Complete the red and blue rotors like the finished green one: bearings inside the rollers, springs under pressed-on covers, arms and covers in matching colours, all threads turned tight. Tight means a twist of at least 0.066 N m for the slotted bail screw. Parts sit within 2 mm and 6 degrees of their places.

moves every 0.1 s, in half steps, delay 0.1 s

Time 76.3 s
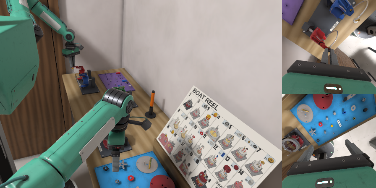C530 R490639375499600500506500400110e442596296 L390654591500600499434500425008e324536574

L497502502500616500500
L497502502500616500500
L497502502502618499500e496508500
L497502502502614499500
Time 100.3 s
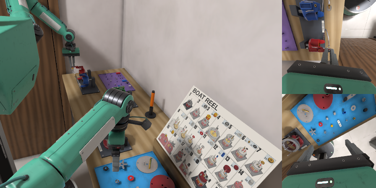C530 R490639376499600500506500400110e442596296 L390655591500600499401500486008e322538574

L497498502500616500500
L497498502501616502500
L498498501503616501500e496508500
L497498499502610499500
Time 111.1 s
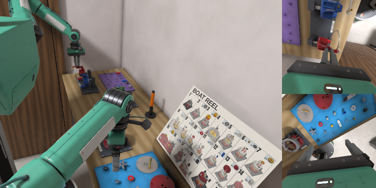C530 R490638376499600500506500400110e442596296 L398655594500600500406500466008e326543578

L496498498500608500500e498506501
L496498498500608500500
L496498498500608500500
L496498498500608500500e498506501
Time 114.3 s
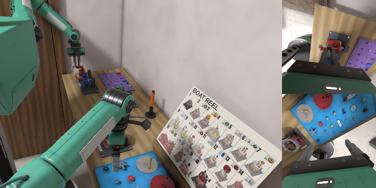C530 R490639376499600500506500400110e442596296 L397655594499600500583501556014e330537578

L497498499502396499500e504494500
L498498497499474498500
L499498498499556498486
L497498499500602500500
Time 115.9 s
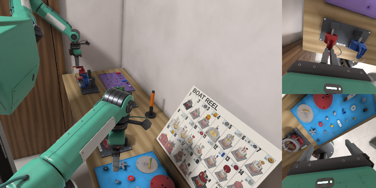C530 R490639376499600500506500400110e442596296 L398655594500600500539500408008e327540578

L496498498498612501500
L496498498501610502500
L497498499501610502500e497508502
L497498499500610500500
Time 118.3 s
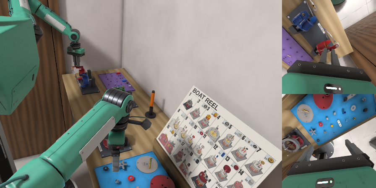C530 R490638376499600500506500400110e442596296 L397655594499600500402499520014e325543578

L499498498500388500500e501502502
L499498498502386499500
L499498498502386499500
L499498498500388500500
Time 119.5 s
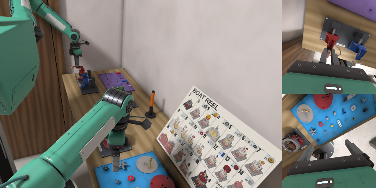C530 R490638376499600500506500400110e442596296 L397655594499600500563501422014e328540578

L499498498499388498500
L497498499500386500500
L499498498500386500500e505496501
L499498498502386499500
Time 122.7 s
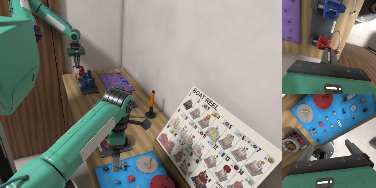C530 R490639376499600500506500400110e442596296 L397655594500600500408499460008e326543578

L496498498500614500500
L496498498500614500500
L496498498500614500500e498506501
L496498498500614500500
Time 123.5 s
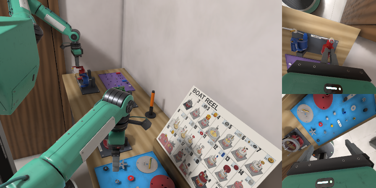C530 R490639376499600500506500400110e442596296 L398655594500600500455500589008e325544578

hold
L496496498500454500510e498504501
L496496498500408500506
L497498499500388500500
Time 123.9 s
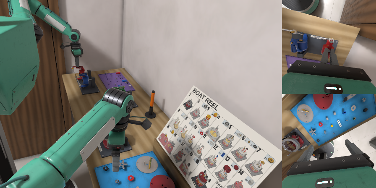C530 R490638376499600500506500400110e442596296 L398655594500600500447500585018e324544578

L499500498500386500500
L499498498500386500500e501502502
L499498498500386500500
L497498499502386499500
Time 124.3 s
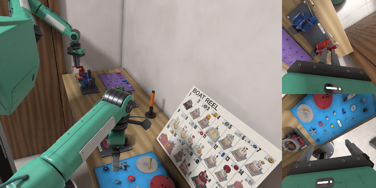C530 R490639376499600500506500400110e442596296 L397655594499600500402499520014e325543578

L497498499502386499500
L499496498500386500500
L499498498499388498500e503500501
L499498498500388500500
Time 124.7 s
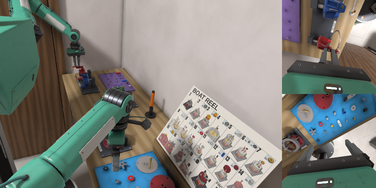C530 R490639376499600500506500400110e442596296 L397654594499600500418500443014e326542578

L499498498500386500500
L498498497500388500500e505498501
L498498497502386499500
L497498499502386499500
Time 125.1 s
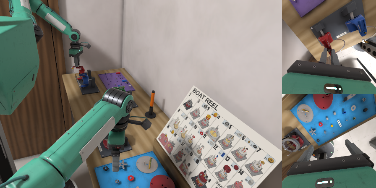C530 R490639376499600500506500400110e442596296 L397655594499600500485500401014e327541578

L497498499500386500500e505496501
L499498498500388500500
L499498498500388500500
L499498498502386499500e505496501
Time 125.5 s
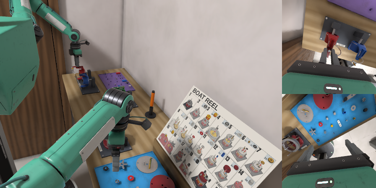C530 R490639376499600500506500400110e442596296 L397655594499600500561501421014e328540578

L499498498501386497500
L499498498499386498500
L497498499500388500500e505496501
L499498498500386500500
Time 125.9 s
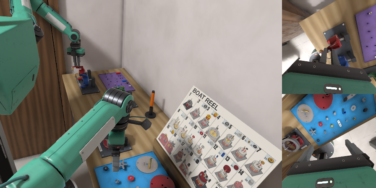C530 R490638376499600500506500400110e442596296 L397655594500600500600500491014e329539578

L498498497502386499500
L497498499502386499500
L497498499500386500500e505496501
L497498499499386498500
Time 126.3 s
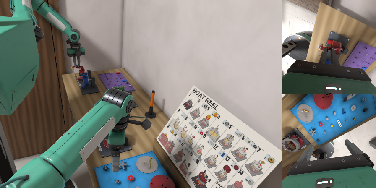C530 R490639376499600499506500400110e442596296 L397655594499600500575500566014e330537578

L499498498502402499500
L499498498500478500500
L499498498500560500486
L497498499500604500500e489512502
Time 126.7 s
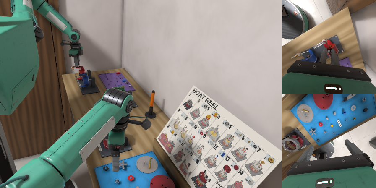C530 R490638376499600500506500400110e442596296 L397655594499600500528500596014e332536578

L497498499500612500500
L497498499500614500500
L497498499500614500500
L497498499500614500500e493510500
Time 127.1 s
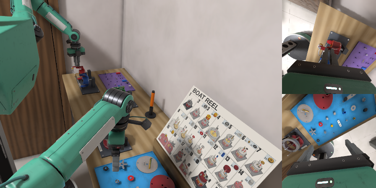C530 R490638376499600500506500400110e442596296 L397655594500600500587500550008e330538578

L497498499500614500500
L496498498500614500500
L496498498501612502500
L496498498501614502500e497508502
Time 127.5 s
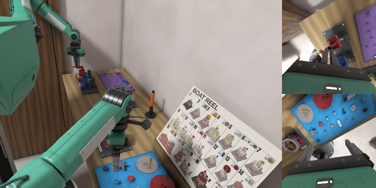C530 R490639376499600500506500400110e442596296 L398655594500600500596500471008e328539578

L496498498500614500500
L496498498498614501500
L496498498501614502500e497510502
L496498498501612502500
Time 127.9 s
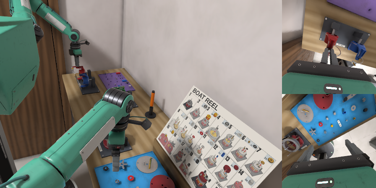C530 R490638376499600500506500400110e442596296 L398655594500600500544500410008e327540578

L497498499500614500500
L497498499500614500500
L497498499501614502500e497508502
L497498499501612502500
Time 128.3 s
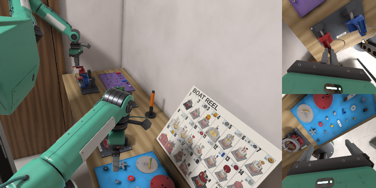C530 R490639376499600500506500400110e442596296 L398655594500600500465500406008e327541578

L497498499500612500500
L497498499500612500500
L497498499500614500500e496508500
L497498499500614500500
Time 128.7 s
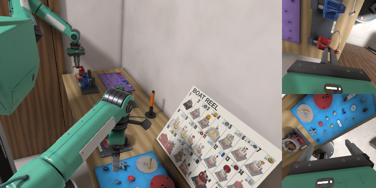C530 R490639376499600500506500400110e442596296 L398655594500600500408500461008e326542578

L497498499500614500500
L497498499500614500500
L497498499500614500500e494508501
L497498499500614500500
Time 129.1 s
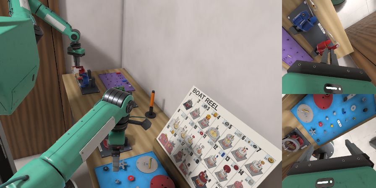C530 R490639376499600500506500400110e442596296 L398655594500600500409500540008e325543578

L497498499500606500500
L497498499500568500500
L497498499502528499500
hold
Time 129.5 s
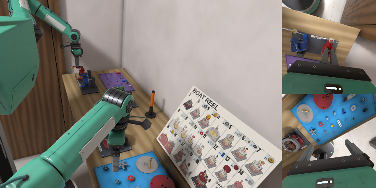C530 R490639376499600500506500400110e442596296 L398655594499600500455500589008e325544578

L497498499500500500500
hold
hold
L497498499500454500510
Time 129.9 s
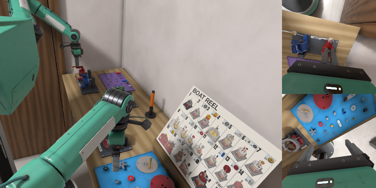C530 R490639376499600500506500400110e442596296 L398655594500600500457500590008e324544578

L497498499500408500506e503500501
L497498499500388500500
L498498497502388499500e503500501
L498496497502386499500
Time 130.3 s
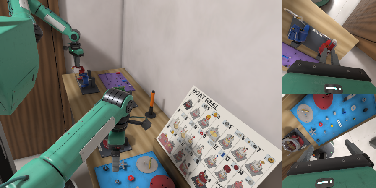C530 R490639376499600499506500400110e442596296 L397655594500600499418500558014e325544578

L499496498500388500500
L499498498500386500500e506498503
L499498498500384500500
L499498498500386500500
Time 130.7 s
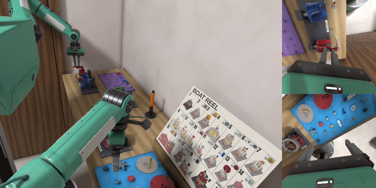C530 R490638376499600500506500400110e442596296 L397655594500600500402500481014e325543578

L497498499500386500500e505498501
L499498498500388500500
L499498498500386500500
L499498498500386500500e505498501
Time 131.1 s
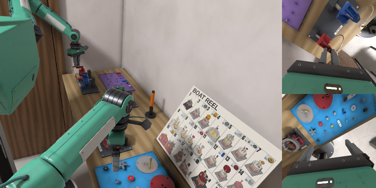C530 R490639376499600499506500400110e442596296 L397655594499600500447500415014e326542578

L499498498502386499500
L497498499502386499500
L496498498500388500500e505496501
L499498498500388500500
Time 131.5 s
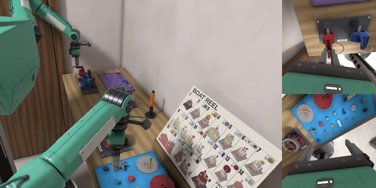C530 R490638376499600500506500400110e442596296 L397655594500600500526500404014e327540578

L499498498500386500500
L499498498502386499500e503496501
L497498499502386499500
L497498499499386498500
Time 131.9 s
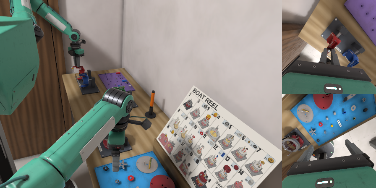C530 R490639376499600499506500400110e442596296 L397655594499600500588501453014e328539578

L497498499499386498500
L499498498500386500500e505496501
L499498498500388500500
L499498498502386499500
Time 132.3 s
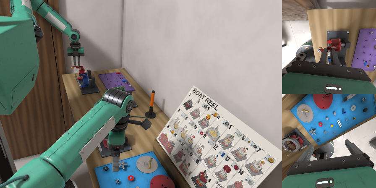C530 R490639376499600500506500400110e442596296 L397655594499600500595501532014e329538578

L499498498502388499500e507492500
L498498497500388500500
L499498498500402500500
L497498499500476500500
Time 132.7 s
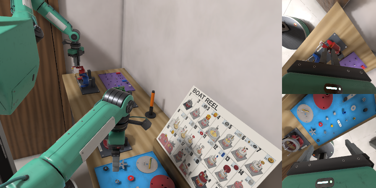C530 R490639376499600500506500400110e442596296 L397655594499600500542500591014e331537578

L499498498500560500486e494508501
L497498499500604500500
L499498498500614500500
L499498498500614500500
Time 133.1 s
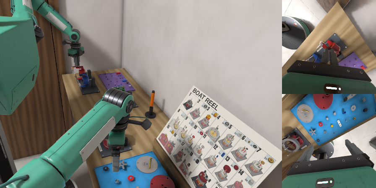C530 R490638376499600500506500400110e442596296 L397655594499600500559501581008e330537578

L498498497500614500500e491510501
L496498498500614500500
L496498498500614500500
L496498498500614500500
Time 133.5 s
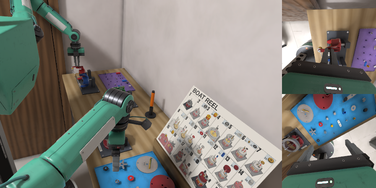C530 R490638376499600499506500400110e442596296 L398655594499600500599500512008e329539578

L496498498498614501500e494512501
L496498498498614501500
L496498498500614500500
L496498498500614500500
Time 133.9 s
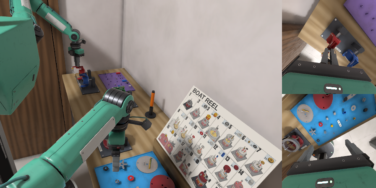C530 R490639376499600499506500400110e442596296 L398655594500600500583500444008e328540578

L496498498501612502500e497510502
L496498498501614502500
L496498498501614502500
L496498498500614500500
